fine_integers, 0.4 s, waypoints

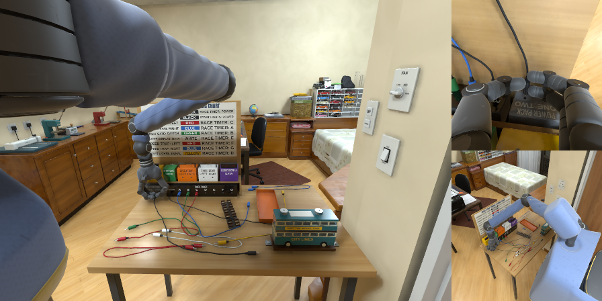R 799 -110 25, 6 -8 -100, 6 100 -7, 3, tips 0 -14 160, 15 10 161, -15 13 161. Base. Camera -122 -425 556, 95 -4 -31, -5 -100 -2
79932,-10955,2463,815,30716,-1132,256,0,-1358,15963,1517,967,16062,-1517,1329,16137,0,0,0

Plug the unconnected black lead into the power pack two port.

81157,-11053,2298,867,30652,-1171,0,0,170,14948,1517,-181,15341,-1517,-181,15319,-6,-6,-6
